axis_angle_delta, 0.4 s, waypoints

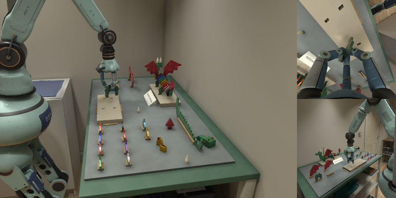R 389 95 99, 2 -3 -100, -50 86 -3, 2, tips 0 -12 147, 6 5 146, -7 5 145. Base. Camera 449 -1036 514, 11 91 -39, 99 -11 1

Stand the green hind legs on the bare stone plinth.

position: -0.6 -6.5 -0.8; rotation: -0.04 0.00 -1.00 17.4; gripper: 0.0; thumb: 0.0 1.6 -0.9; index: -0.7 -1.3 -0.7; middle: 0.5 -1.1 -0.5
